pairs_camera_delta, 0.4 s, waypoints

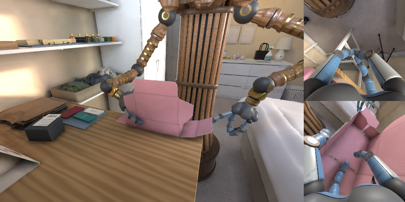R -35 76 821, 82 58 -4, -38 47 -80, 168, tips 0 -104 179, 10 0 179, 6 84 181, -41 1 175. L 439 169 778, -31 86 40, 95 28 13, 128, tips 0 10 179, 13 -1 181, 0 -138 162, -13 -1 181. Base. Camera 1235, -1 -91 -42

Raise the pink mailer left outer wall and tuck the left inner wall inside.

R: position x=+2 y=+4 z=+1 rotation rx=-0.1 ry=+0.2 rz=-1.0 grip=-14 thumb thumb_x=+0 thumb_y=+2 thumb_z=+1 index index_x=+0 index_y=+0 index_z=+0 middle middle_x=+1 middle_y=-6 middle_z=+0 ring ring_x=-16 ring_y=+2 ring_z=+3 | L: position x=-37 y=-73 z=-11 rotation rx=+0.2 ry=-1.5 rz=-6.4 grip=+2 thumb thumb_x=+0 thumb_y=+0 thumb_z=+0 index index_x=-3 index_y=+1 index_z=-1 middle middle_x=-1 middle_y=-4 middle_z=-3 ring ring_x=+3 ring_y=+1 ring_z=-1 | base forward=+0 left=+0 turn_left=+0.0
